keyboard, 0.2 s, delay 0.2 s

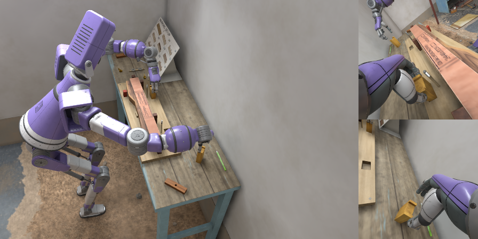R 206 1193 991, 0 100 0, 37 0 93, 70, tips 15 4 124, 23 89 125, 6 90 125, -10 40 66. L -76 1234 1462, 0 100 0, -33 0 94, 42, tips 15 -18 124, 24 -75 126, 6 -75 125, -10 -42 56. Base. Camera 2107, 5 72 70, 100 -7 0

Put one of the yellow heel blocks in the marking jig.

R> f19 q1 x16 thumb 1 7 0 index 0 -3 0 middle 0 -3 0 ring 0 0 -1 L> x14
